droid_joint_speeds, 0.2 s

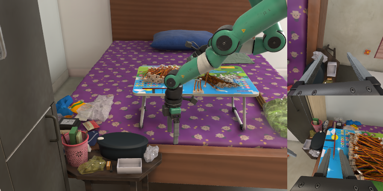R joints 31 -34 124 20 -44 153, 260 -290 794, 74 -17 -65, -23 -97 0, 28. L joints -34 42 13 0 -55 34, 335 -24 648, 0 0 -100, 0 100 0, 80. Torso joints 258. Base. Camera 614 928 1281, -15 -90 -42, -98 18 -2

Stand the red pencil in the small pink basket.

[-0.05, 0.15, -0.52, 0.15, 0.36, -0.20, 0.71, 0.00, 0.00, -0.01, 0.00, 0.01, 0.00, 0.00, 0.000, 0.000, 0.000, 0.00]
